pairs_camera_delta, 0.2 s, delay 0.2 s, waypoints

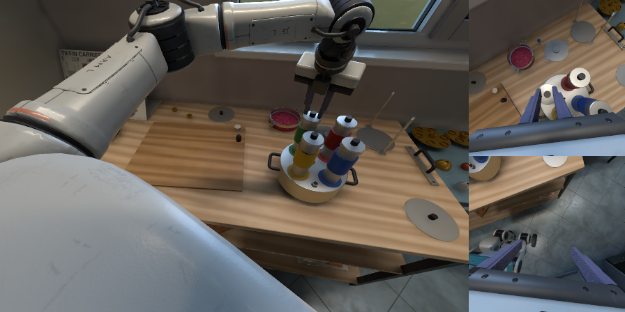R 400 258 108, 0 66 75, 81 44 -39, 128. L 236 -133 520, 20 37 91, 84 41 -36, 29. Base. Head 36 49. Camera 557, 0 -66 -75

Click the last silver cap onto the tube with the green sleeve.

R: position x=+0 y=-1 z=+1 | L: position x=-10 y=-20 z=-23 rotation rx=-0.1 ry=+0.0 rz=+0.1 | base forward=+0 left=+0 turn_left=-0.1 | head pan=-0.8 tilt=-0.1
